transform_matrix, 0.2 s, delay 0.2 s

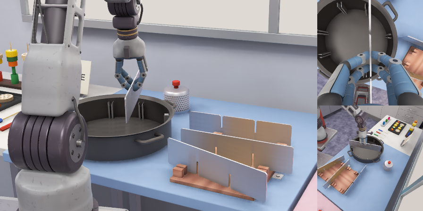R 804 -14 188, 14 -1 -99, 15 -99 3, 0, tips 18 -5 146, 18 7 146, -18 7 146, -18 -6 145. Base. Camera -631 -463 656, 91 24 -34, 24 -97 -3
matrix: 0.979 0.148 0.139 0.804 0.151 -0.989 -0.008 -0.014 0.136 0.029 -0.990 0.188; gripper: 0.000; thumb: 0.018 -0.005 0.146; index: 0.018 0.007 0.146; middle: -0.018 0.007 0.146; ring: -0.018 -0.006 0.145
base: 0.000 0.000 0.000

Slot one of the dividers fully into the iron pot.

matrix: 0.986 0.079 0.146 0.814 0.083 -0.996 -0.017 0.004 0.144 0.029 -0.989 0.169; thumb: 0.018 0.018 0.131; index: 0.018 -0.027 0.123; middle: -0.018 -0.027 0.123; ring: -0.018 0.025 0.124
